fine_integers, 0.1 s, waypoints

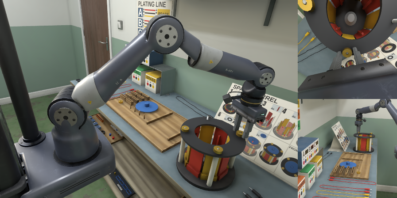R 563 -327 195, 0 0 -100, 32 95 0, 36. Base. Camera -73 -557 605, 56 70 -45, 79 -61 4
56259,-32662,19530,5144,30972,-11,3600,0,0,0

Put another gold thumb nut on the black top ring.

56287,-32678,19606,5185,30961,-4,3788,-39,-45,-12
